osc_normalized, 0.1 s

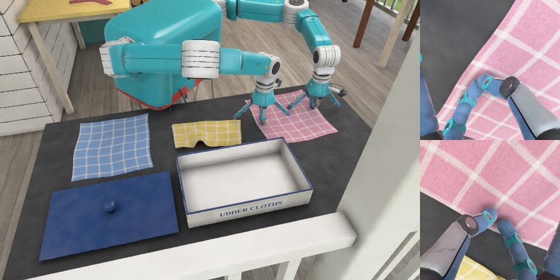R 431 -1 14, 2 -1 -100, 60 -80 2, 7, tips 0 1 123, 96 0 109, 0 21 124, -96 0 109. L 566 158 12, 0 0 -100, 60 -80 0, 0, tips 0 -8 119, 92 0 112, 0 -17 120, -92 0 112. Base. Camera 786 -804 719, -43 59 -69, 82 57 -3

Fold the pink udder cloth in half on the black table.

[0.000, 0.000, 0.000, 0.000, 0.000, 0.000, 1.00, 0.000, 0.032, -0.019, -0.016, 0.000, 0.012, 0.000, -0.053, -0.023, 0.008, 0.000, 0.007, 0.000, 0.000, 0.000, 0.000, 0.000, 0.000, 0.95, 0.000, 0.000, 0.000, 0.000, 0.000, 0.000, 0.000, 0.014, 0.002, 0.000, 0.000, 0.000, 0.000, 0.000, 0.000]
